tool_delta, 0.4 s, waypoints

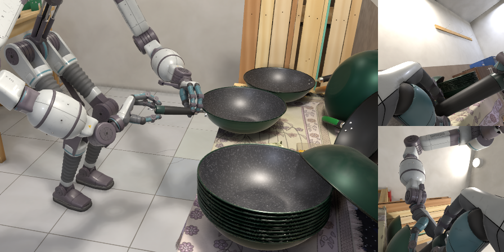R -118 672 1433, 92 18 34, -15 -64 76, 23, tips 21 30 153, 30 70 153, 6 77 155. L 22 695 1480, 10 61 -78, -39 75 53, 23, tips 22 -38 153, 29 -81 155, 6 -81 154. Base. Camera 1347, 1 46 89, 100 -2 0

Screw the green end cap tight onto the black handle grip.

R498501501499499533484t501508498i499498499m500493497 L500501499500500500485t503481494i500516496m500505498 B500500500
